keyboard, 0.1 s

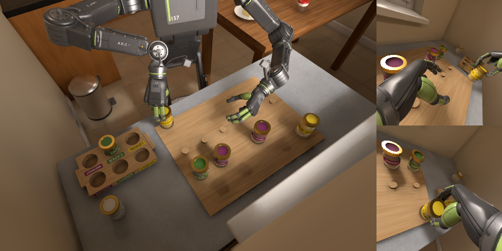R -121 665 512, 1 100 0, -15 0 -99, 52, tips 17 13 124, 24 80 126, 6 81 125, -10 43 56, -22 42 51. L 138 694 536, -87 49 6, 7 0 100, 73, tips 15 -3 124, 24 -90 126, 6 -91 126, -10 -40 66, -21 -40 58. Base. Camera 1650, -3 83 55, 100 4 0

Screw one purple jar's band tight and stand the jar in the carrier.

R> a24 r1 s10 q6 x15 L> d26 r7 s6 q5
